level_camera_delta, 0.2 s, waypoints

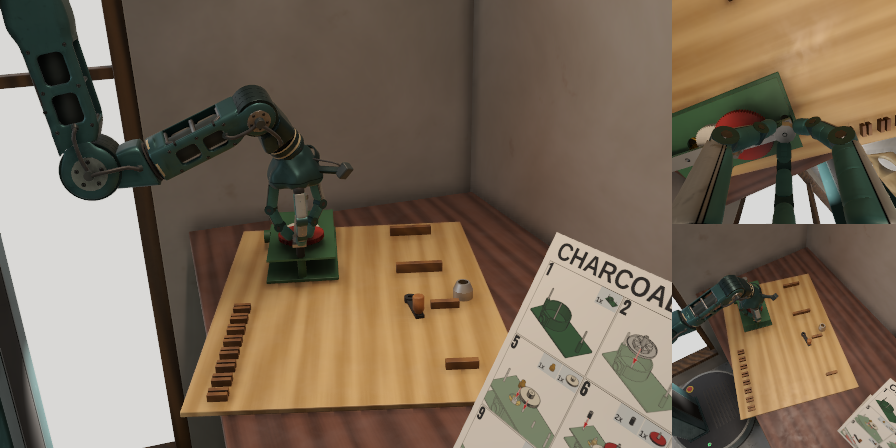R -89 461 1139, 0 100 0, -75 0 -66, 22, tips 0 -19 153, 18 10 153, -15 9 152. Base. Camera 562, -2 37 93, 100 5 0

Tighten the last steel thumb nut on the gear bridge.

R500496498500501499509t500494499i503502500m494504500 B500500500
